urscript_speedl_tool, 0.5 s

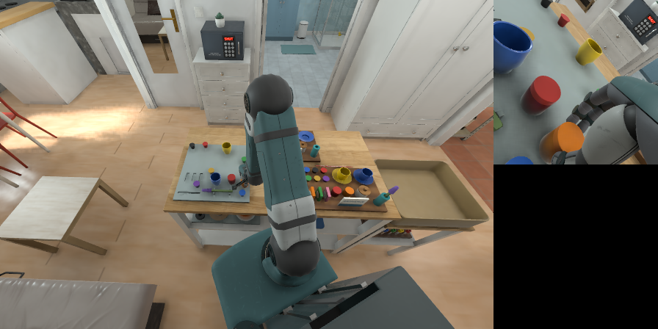R -12 784 498, -1 100 2, -26 -2 96, 35, tips 15 21 124, 21 71 125, 4 71 125. Base. Head -24 53. Camera 1644, 0 80 61, 100 0 0

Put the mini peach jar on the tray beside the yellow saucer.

speedl(in_tool([-0.031, 0.017, -0.065, 0.00, 0.00, 0.08]), a=5)
rq_move(201)
set_thumb([0.002, 0.003, 0.000])
set_index([0.000, 0.000, 0.000])
set_middle([0.000, 0.000, 0.000])
set_base([0.000, 0.000, 0.000])
set_head([0.00, 0.00])
